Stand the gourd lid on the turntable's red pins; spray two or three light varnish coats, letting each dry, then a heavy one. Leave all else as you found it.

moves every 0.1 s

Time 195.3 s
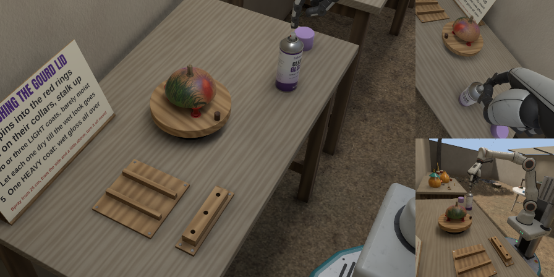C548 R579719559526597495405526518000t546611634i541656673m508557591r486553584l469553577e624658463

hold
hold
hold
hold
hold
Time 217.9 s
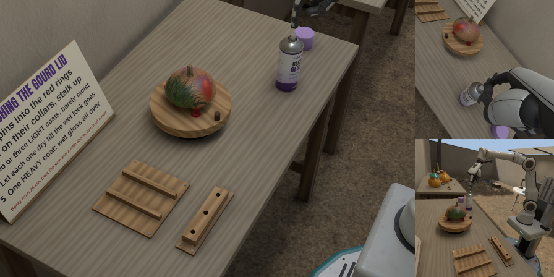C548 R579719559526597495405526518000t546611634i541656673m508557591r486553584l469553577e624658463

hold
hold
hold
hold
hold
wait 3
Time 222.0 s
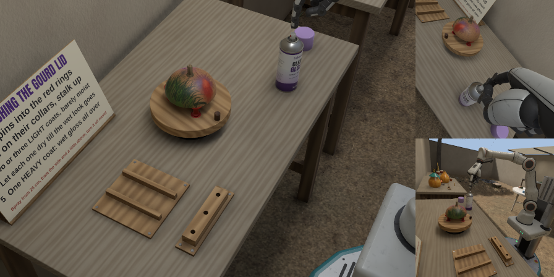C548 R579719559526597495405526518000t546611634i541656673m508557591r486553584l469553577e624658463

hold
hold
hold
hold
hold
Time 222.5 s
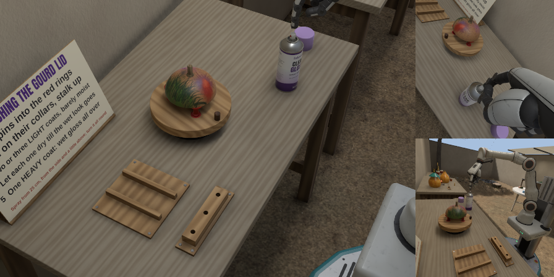C548 R579719559526597495405526518000t546611634i541656673m508557591r486553584l469553577e624658463

hold
hold
hold
hold
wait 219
R501503499
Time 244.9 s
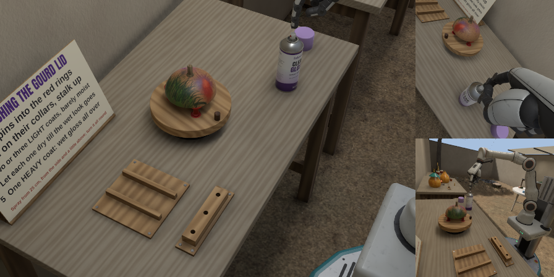C548 R579719559526597495405526518000t546611634i541656673m508557591r486553584l469553577e624658463

R501509499
R503518499
R504523499
R504516500
hold
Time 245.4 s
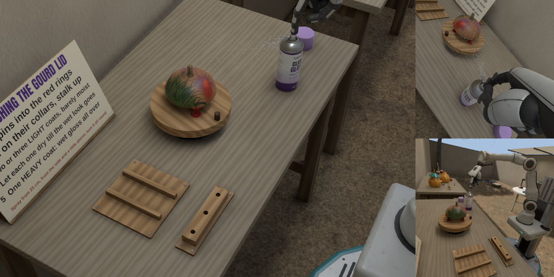C548 R580725559522597496404523518000t546611634i542657672m508557591r486553584l469553577e625658462

Ri499499500
R501509499
Ri499498500
R500506499
R498495499i499498501
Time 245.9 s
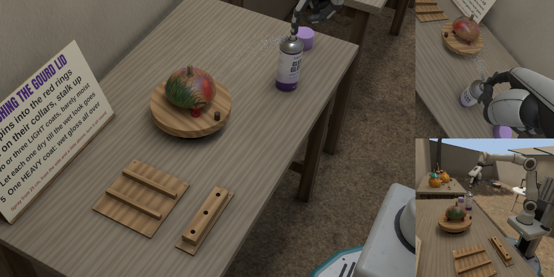C548 R580725559521598496404521518000t546611634i542657671m508557591r486553584l469553577e625658461

R496484498
R492480494
R487479487
R479488475
R470498464
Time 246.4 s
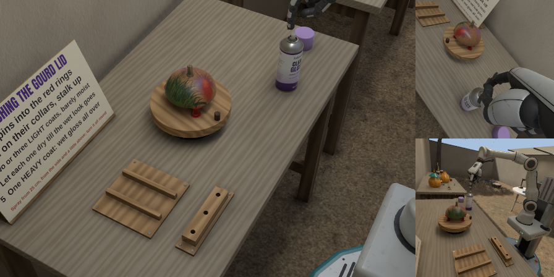C548 R574717553525597495405526518000t546611634i541655673m508557591r486553584l469553577e623657459

R466508459i500501500
R467515460
R468521461
R468523462
R469523464
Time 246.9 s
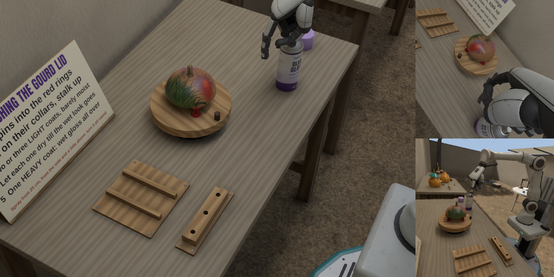C548 R556726532527596495405527518000t546611634i541656672m508557591r486553584l469553577e624654447

R469525464
R468528468
R467530473
R469530481
R474528488
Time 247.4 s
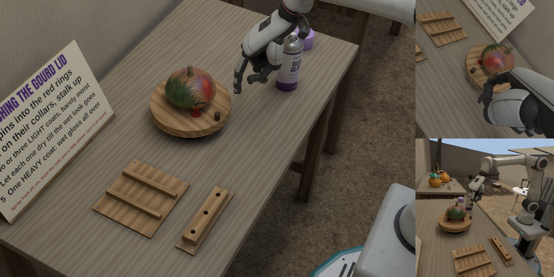C548 R538741517527596495405527518000t546611634i541656672m508557591r486553584l469553577e622654444

R483527496
R492523504
R499516515
R502509525
R498504537500500501500
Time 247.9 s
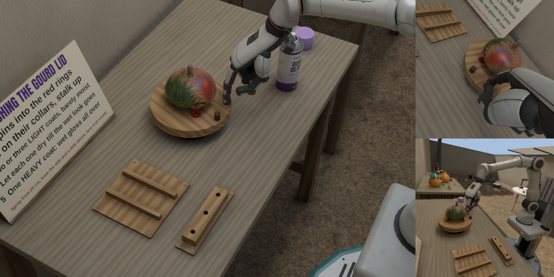C548 R533752521526596495405526517000t546611634i541656672m508557591r486553584l469553577e617656451

R491502547
R480501548
R470501543
R462498536
R459493530
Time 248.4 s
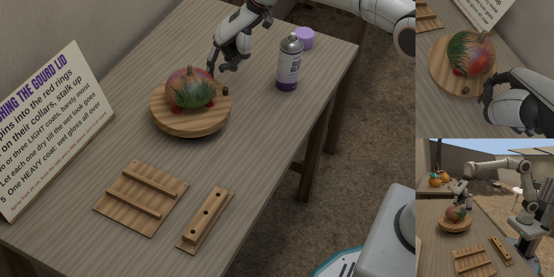C548 R520752544526596494405526517000t546611634i541657672m508557591r486553584l469553577e602666469

R469478528i500499500
R486463527
R509458523
R529464515
R542470507
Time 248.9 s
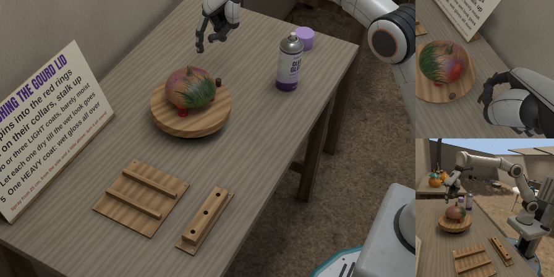C548 R517736557526597495405526517000t546611634i541656672m508557591r486553584l469553577e597674478

R549475501
R551479498
R552479498
R551479498
R551479498
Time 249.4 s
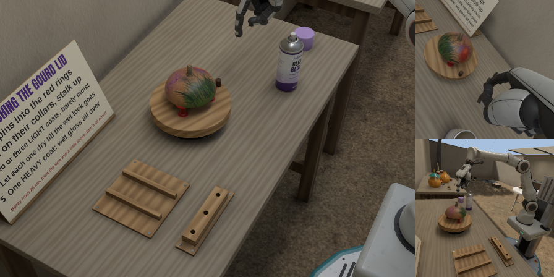C548 R544724557525597496405525518000t546611634i541656672m508557591r486553584l469553577e612663470

R552479498
R553481499
R552490501
R550499504499500499500
R539505505
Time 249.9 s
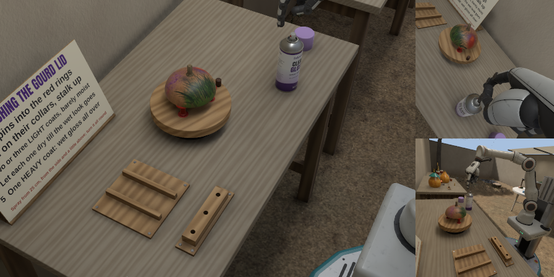C548 R572717557524597496405525518000t546611634i541656672m508557591r486553584l469553577e622659463

R526506504
R514504501
hold
hold
R500500499
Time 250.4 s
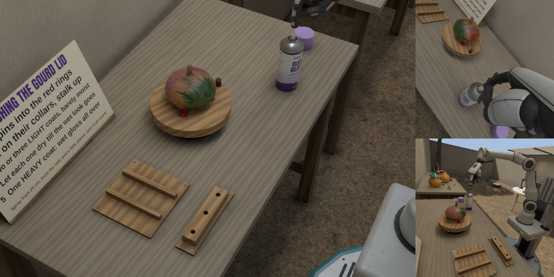C548 R579719558525597495405526517000t546611634i541656672m508557591r486553584l469553577e624658463

hold
hold
R500500500
hold
hold
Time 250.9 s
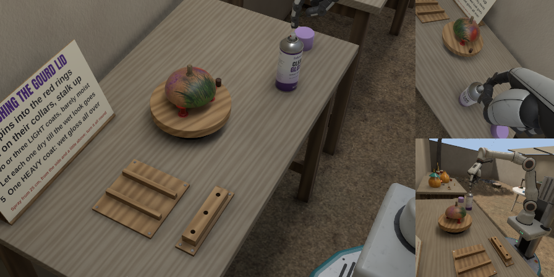C548 R579719559526597495405526517000t546611634i541656672m508557591r486553584l469553577e624659463

R501499499
hold
hold
R500504499
R501509499
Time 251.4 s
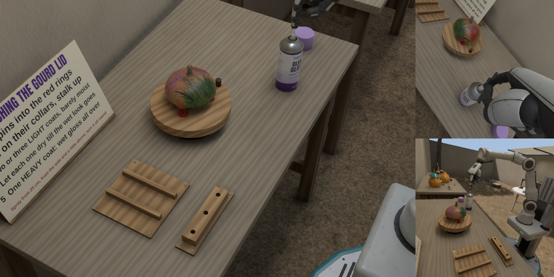C548 R579720559526597495405526517000t546611634i541656672m508557591r486553584l469553577e624658463

R503518499
R505523500
R504516500
hold
hold
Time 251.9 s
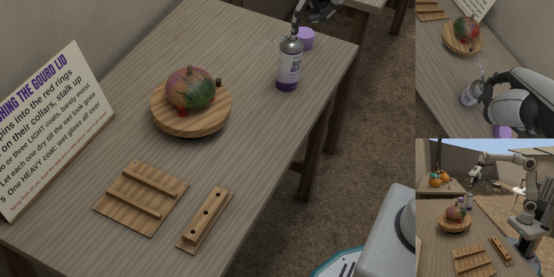C548 R580725559521598496404522517000t546611634i542657672m508557591r486553584l469553577e625658462

hold
hold
R500507499i499499501
R498496499i498499501
R495484498
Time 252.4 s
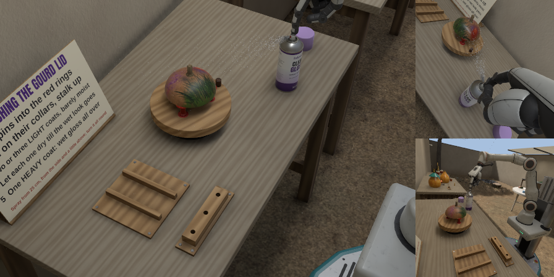C548 R580724559521598495404521517000t546611634i541656673m508557591r486553584l469553577e625658462

R492480493
R488480486i501500500
R481488474
R473497464
R469505458
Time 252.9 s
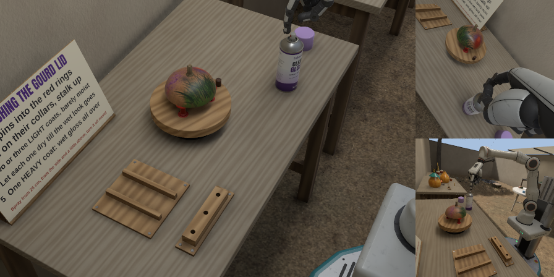C548 R571718549525597495405526517000t546611634i541656673m508557591r486553584l469553577e624656455

R469510457
R471514458
R471517458
R472518459
R471518459
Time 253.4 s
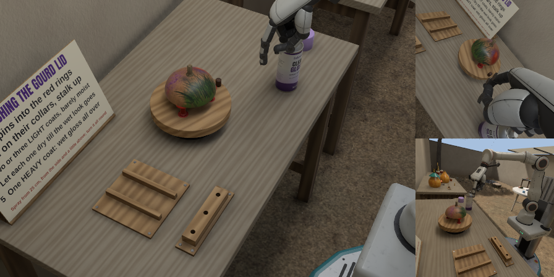C548 R554726526526596495405527517000t546611634i541656673m508557591r486553584l469553577e626654442

R471518458
R470519459500500501500
R468522465
R467526474
R469529487
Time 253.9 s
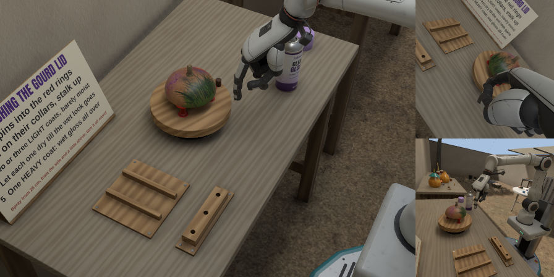C548 R537737507527596496405527517000t546611634i541656673m508557591r486553584l469553577e627654439

R472529497
R481527503
R492523506
R503517513
R509511521
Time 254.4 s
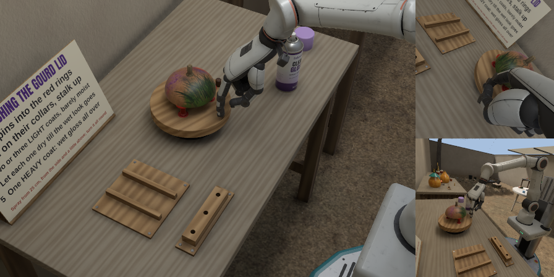C548 R529751508526596495405527517000t546611634i541656673m508557591r486553584l469553577e619655445

R513506534
R513502544
R504502551i499501499
R493501553
R481501549
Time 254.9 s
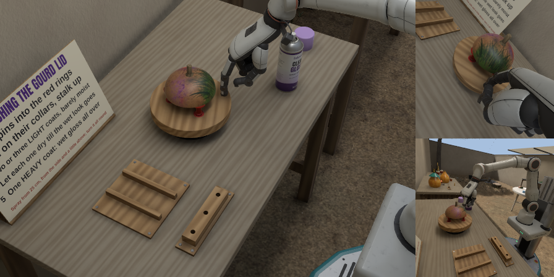C548 R531752531525597495405525517000t546611634i541657672m508557591r486553584l469553577e612659457

R472499544i499499500
R472490539
R478478535
R492464532
R509459527
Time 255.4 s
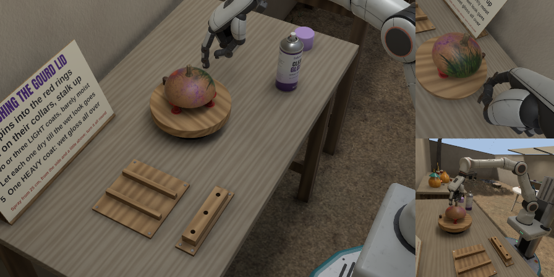C548 R519744551526596495405526517000t546611634i540656672m508557591r486553584l469553577e600669474

R528462517
R541471506
R548474500
R549476499
R549477499
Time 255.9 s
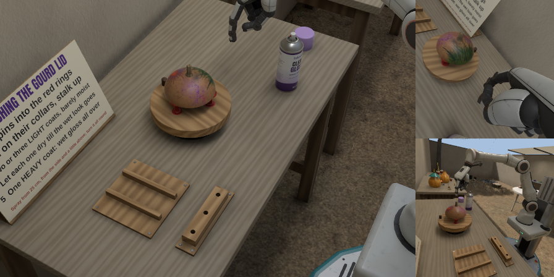C548 R540727556525597496405525518000t546611634i540656672m508557591r486553584l469553577e610664470

R549477499
R551477499
R550479499
R550488502
R548498505
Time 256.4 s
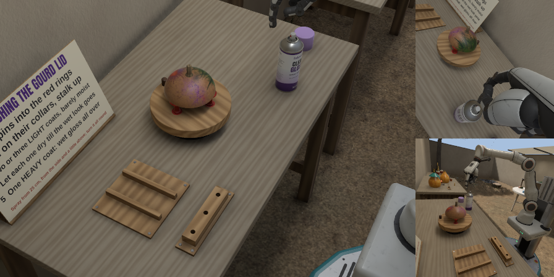C548 R567717556525597496405525518000t546611634i540656672m508557591r486553584l469553577e621659463

R539505506
R526506505
R513505502499500499500
R504502500
hold
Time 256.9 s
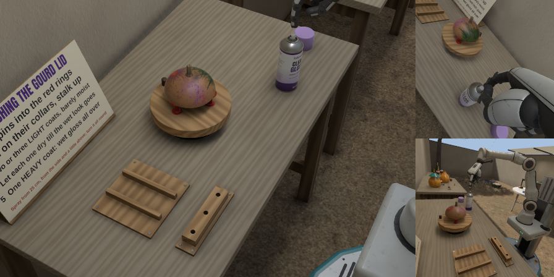C548 R579719559525597495405525517000t546611634i540656672m508557591r486553584l469553577e624658463

hold
R500504499
R501509499
R503518499
R505522499
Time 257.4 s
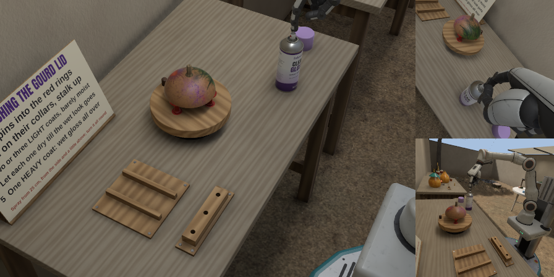C548 R579723559525597495405526517000t546611634i540656672m508557591r486553584l469553577e624658463

R504516499
Ri500498501
hold
Ri500497502
hold
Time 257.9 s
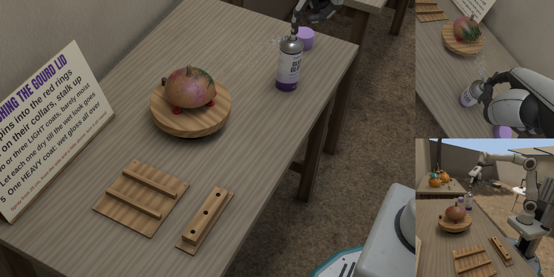C548 R580725559520598496404521518000t546611634i541656672m508557591r486553584l469553577e625658461

R501506500i500498501
R498496499
R495485498
R492480493
R488479486i500501500
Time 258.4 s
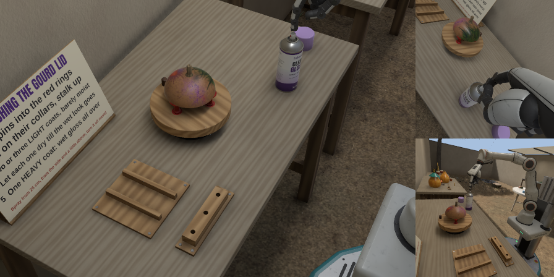C548 R578720558524597495405524517000t546611634i541655673m508557591r486553584l469553577e624658462

R481488474
R472497463
R469506458
R469511456
R470515457
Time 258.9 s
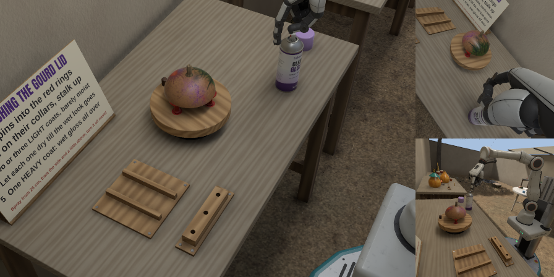C548 R564720539526596495405526517000t546611634i541656673m508557591r486553584l469553577e625655449

R470517457
R471518458
R471518458
R471519457
R470519459500500501500
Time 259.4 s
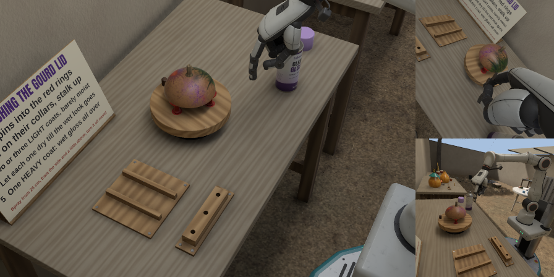C548 R547730516526596495405527517000t546611634i541656673m508557591r486553584l469553577e628653439

R468523467
R466528475
R468530488
R474528498
R484526504
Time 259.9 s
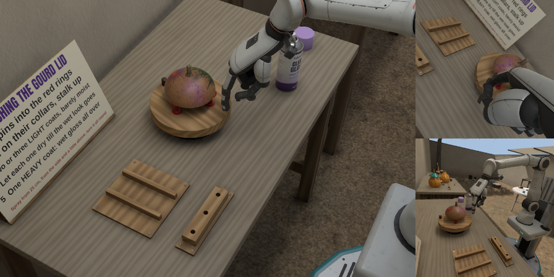C548 R530745505527596495405527517000t546611634i541656673m508557591r486553584l469553577e622654442

R494523507
R504516515
R511510524
R513504537
R511502548
